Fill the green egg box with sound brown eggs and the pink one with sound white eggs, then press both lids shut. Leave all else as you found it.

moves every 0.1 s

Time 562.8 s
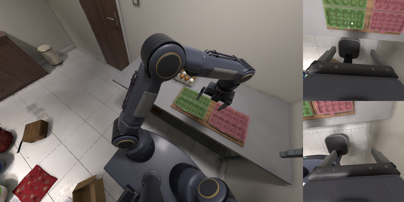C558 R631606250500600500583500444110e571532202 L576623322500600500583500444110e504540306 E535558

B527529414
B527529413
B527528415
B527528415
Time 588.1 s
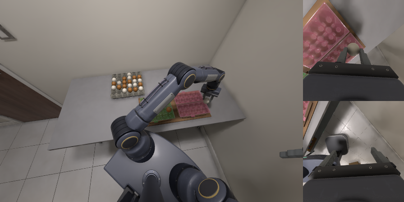C558 R630606250500600500583500444110e570532201 L603664355519597488579477444038e528576328 E535558

hold
hold
hold
L499506500
L499515500
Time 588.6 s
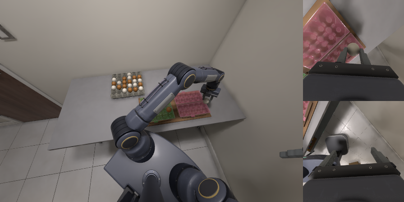C558 R630606250500600500583500444110e570532202 L603666355519597488579477444038e528576328 E535558

L499525501499500500500
L500529501
L500528500
L500520500500500500506
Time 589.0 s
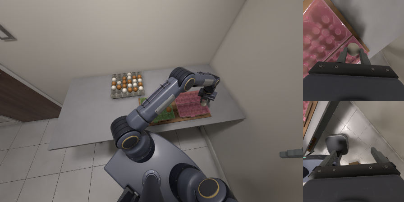C558 R630606250500600500583500444110e570532201 L603677355519597487579477444038e530583329 E535558

L499511500
hold
hold
hold
hold
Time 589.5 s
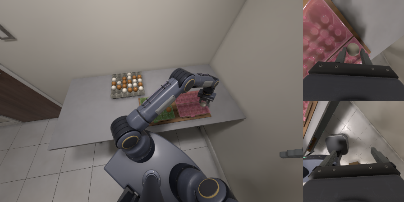C558 R630606250500600500583500444110e570532201 L603679355518597487579477444044e531585330 E535558

L499490500
L497480500500499501500
L486469504501498502500
L474466508501495503500
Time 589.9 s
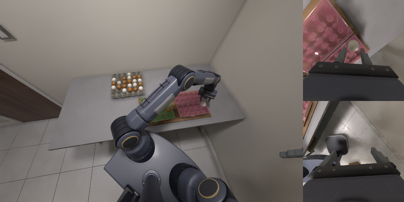C558 R630606250500600500583500444110e570532201 L600670356517598488581479445044e529580329 E535558

L462474512501492504500
L455488514501490506500
L448496517501490507500
L445499518501490506500
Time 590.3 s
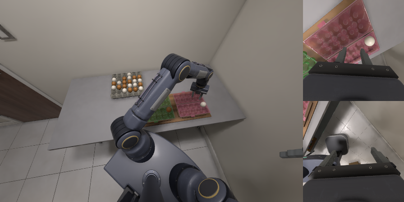C558 R630606250500600500583500444110e570532202 L581665362511599491589486457044e520568329 E535558

L444500518501491505500
L444499518501492505500
L443499518501492505500
L444499517502492505500
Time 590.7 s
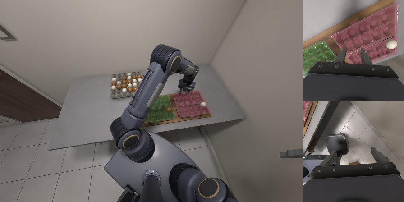C558 R630606250500600500583500444110e570532201 L558665370505600494595493468044e510560331 E535558

L444500517502491506500
L444500518501491506500
L443499518501491505500
L445499517501492505500
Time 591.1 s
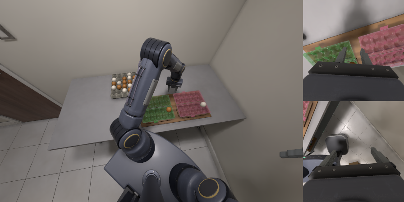C558 R631606250500600500583500444110e570532201 L535665377498600496598501480044e501555332 E535558

L445499517501492505500
L443500518501492506500
L443499518501492506500
L443499517501491506500
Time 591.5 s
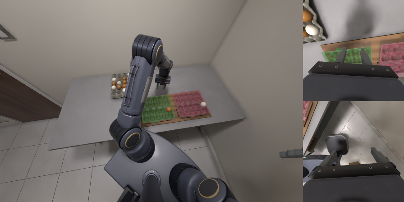C558 R631606250500600500583500444110e570532201 L512665384491600496599509492044e494553334 E535558

L444499517502491505500
L445500517502492505500
L443500517501491506500
L444500517501490506500
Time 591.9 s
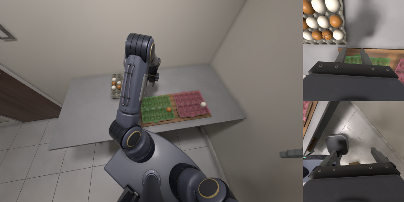C558 R631606250500600500583500444110e571532201 L489666391484599496598516505044e487553337 E535558

L449503516502491505500
L457507513502492505500
L469513509501494504500
L482515505501496503500
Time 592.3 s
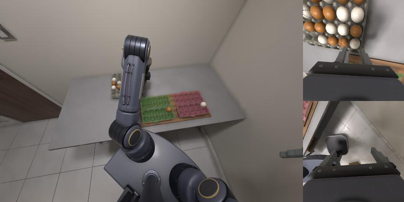C558 R631606250500600500583500444110e571532201 L473670396478598496596522515044e483557341 E535558

L493510501
hold
hold
hold
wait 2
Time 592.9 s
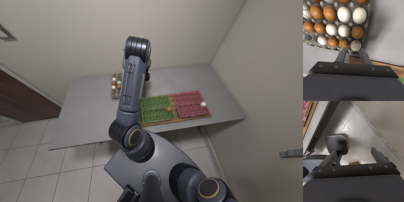C558 R631606250500600500583500444110e571532201 L472671396477597496596523516044e484559343 E535558

hold
L501500499
hold
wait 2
L499507499
